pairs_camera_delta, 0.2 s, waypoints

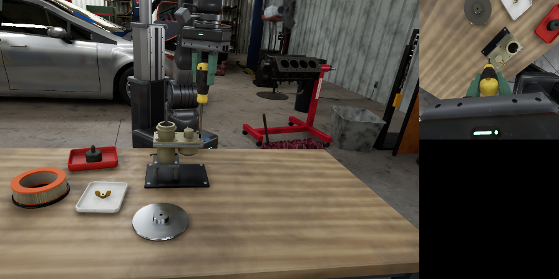R -15 -154 729, -7 92 38, -85 -25 47, 32. Base. Camera 439, 7 -92 -39

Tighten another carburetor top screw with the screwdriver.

position x=+1 y=+3 z=+0 rotation rx=-1.7 ry=+27.6 rz=+11.5 grip=-10 | base forward=+0 left=+0 turn_left=+0.0
